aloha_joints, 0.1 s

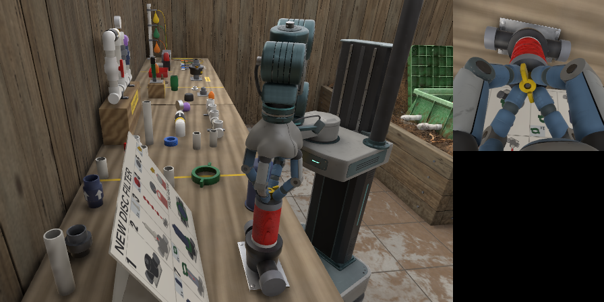R joints 5 -44 34 66 0 80 12, 583 284 207, 0 0 -100, 88 47 0, 20, tips 0 -20 157, 18 0 157, 0 19 157, -16 0 157. Torso joints 573. Base. Camera 989 677 558, -54 -73 -43, -81 58 4
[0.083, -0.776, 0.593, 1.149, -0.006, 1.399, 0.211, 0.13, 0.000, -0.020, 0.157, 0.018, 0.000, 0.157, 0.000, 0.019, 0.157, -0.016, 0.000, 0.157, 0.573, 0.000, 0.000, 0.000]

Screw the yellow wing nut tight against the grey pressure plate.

[0.038, -0.724, 0.572, 1.184, -0.004, 1.385, 0.655, 0.03, 0.000, -0.008, 0.152, 0.001, 0.000, 0.149, 0.000, 0.006, 0.150, 0.002, -0.001, 0.148, 0.573, 0.000, 0.000, 0.000]
